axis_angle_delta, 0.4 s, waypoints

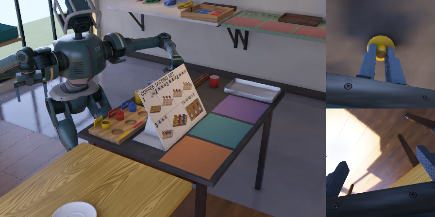R 284 -374 213, -1 -1 -100, 25 97 -1, 110. L 364 419 24, -1 0 -100, 6 100 0, 15. Base. Camera 1945 -839 1007, -71 52 -47, 59 80 0

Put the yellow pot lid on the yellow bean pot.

left position: 0.0 0.0 1.8; gripper: 1.0
base: 0.0 0.0 0.0
